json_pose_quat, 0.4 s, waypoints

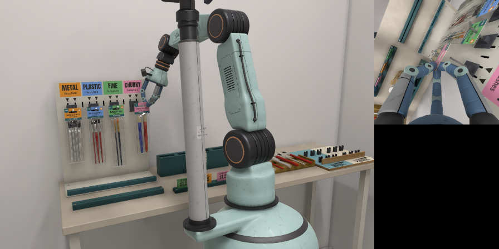R 470 143 1239, 15 36 -92, 99 -7 13, 0, tips 0 -7 146, 5 4 146, -6 4 145. Base. Camera -741 577 1410, 87 -44 -20, -46 -89 -1
{"arm": {"position": [0.470, 0.143, 1.239], "rotation": [0.082, -0.711, -0.675, -0.180], "gripper": 0.000, "thumb": [0.000, -0.007, 0.146], "index": [0.005, 0.004, 0.146], "middle": [-0.006, 0.004, 0.145]}, "base": [0.000, 0.000, 0.000]}

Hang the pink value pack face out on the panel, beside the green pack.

{"arm": {"position": [0.476, 0.151, 1.239], "rotation": [0.083, -0.710, -0.675, -0.183], "thumb": [0.000, 0.006, 0.139], "index": [-0.009, -0.005, 0.136], "middle": [0.007, -0.004, 0.136]}, "base": [-0.001, 0.000, 0.000]}
